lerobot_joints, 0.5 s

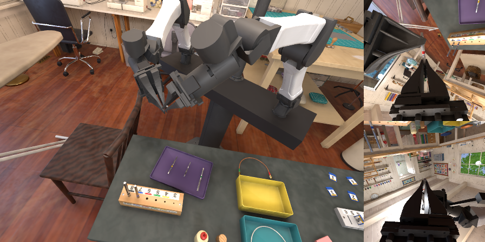R joints 23 43 75 -15 40 5, 570 61 214, 28 95 -14, -92 31 25, 5. L joints 15 35 55 42 76 33, 587 90 251, 62 -43 -65, 1 84 -54, 6. Camera 821 329 547, -55 -43 -72, -69 72 9
{"right_j1.pos": 23.0, "right_j2.pos": 42.5, "right_j3.pos": 74.6, "right_j4.pos": -14.7, "right_j5.pos": 40.2, "right_j6.pos": 4.9, "right_grip.pos": 6, "left_j1.pos": 15.0, "left_j2.pos": 35.1, "left_j3.pos": 55.0, "left_j4.pos": 42.4, "left_j5.pos": 75.5, "left_j6.pos": 32.8, "left_grip.pos": 8}

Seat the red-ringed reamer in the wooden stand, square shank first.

{"right_j1.pos": 23.0, "right_j2.pos": 42.5, "right_j3.pos": 74.5, "right_j4.pos": -14.7, "right_j5.pos": 40.1, "right_j6.pos": 4.9, "right_grip.pos": 26, "left_j1.pos": 15.0, "left_j2.pos": 35.1, "left_j3.pos": 54.9, "left_j4.pos": 42.4, "left_j5.pos": 75.5, "left_j6.pos": 32.8, "left_grip.pos": 0}
